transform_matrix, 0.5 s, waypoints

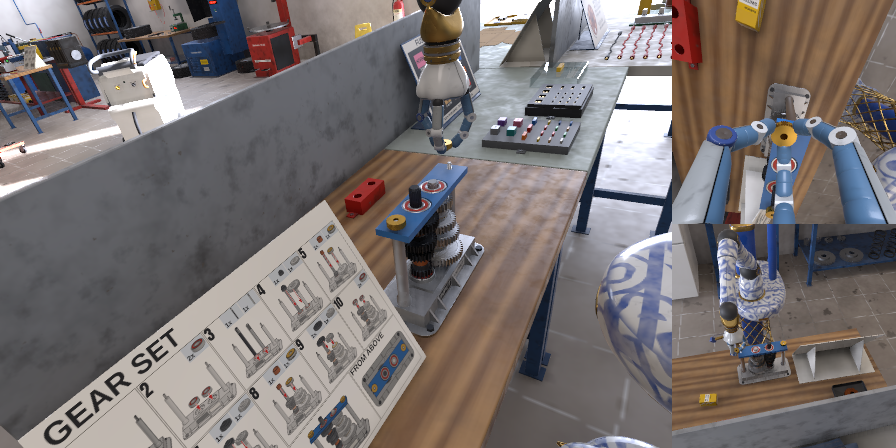R 523 -142 236, 0 0 -100, -95 33 -1, 24, tips 0 -19 146, 16 11 146, -18 10 146. Base. Camera 230 541 555, 56 -63 -54, -81 -57 -17
matrix: -0.327 -0.945 0.004 0.523 -0.945 0.327 -0.004 -0.142 0.003 -0.006 -1.000 0.236; gripper: 0.024; thumb: 0.000 -0.019 0.146; index: 0.016 0.011 0.146; middle: -0.018 0.010 0.146
base: 0.000 0.000 0.000

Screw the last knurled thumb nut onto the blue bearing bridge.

matrix: -0.023 -1.000 -0.002 0.491 -1.000 0.023 0.002 -0.099 -0.002 0.002 -1.000 0.234; gripper: 0.009; thumb: 0.000 -0.005 0.139; index: -0.003 -0.002 0.135; middle: 0.000 0.001 0.136
